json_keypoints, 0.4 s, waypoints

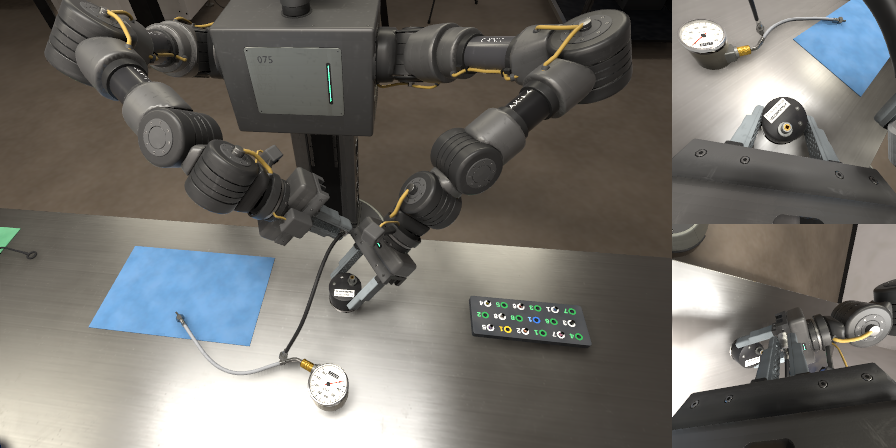R 535 153 136, -22 68 -70, -31 64 71, 13. L 585 167 33, 40 -60 -69, -83 -56 0, 56. Camera 917 230 619, -62 -13 -77, -14 99 -6
{"right": {"points": [561.5, 71.9, 220.2, 540.3, 142.7, 124.2, 530.1, 163.4, 147.2]}, "left": {"points": [537.1, 238.8, 116.7, 553.9, 146.1, 33.3, 616.7, 188.5, 33.3]}}

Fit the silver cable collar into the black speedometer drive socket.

{"right": {"points": [587.1, 68.8, 215.4, 567.5, 146.4, 125.4, 550.1, 150.6, 135.1]}, "left": {"points": [537.5, 238.7, 117.1, 560.0, 149.7, 33.7, 611.3, 184.9, 33.2]}}
